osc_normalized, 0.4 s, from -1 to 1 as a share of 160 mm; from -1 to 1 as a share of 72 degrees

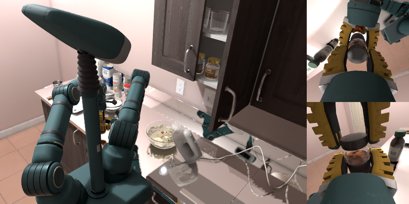R 456 -335 103, 73 69 0, 69 -73 0, 51. L 453 -337 152, 1 0 -100, -68 73 0, 45. Camera -618 387 1020, 58 -64 -51, -72 -69 5

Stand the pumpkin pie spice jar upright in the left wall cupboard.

[-0.001, -0.001, -0.009, -0.007, -0.003, -0.010, 0.06, 0.006, -0.006, 0.016, 0.000, -0.001, -0.021, 0.22]
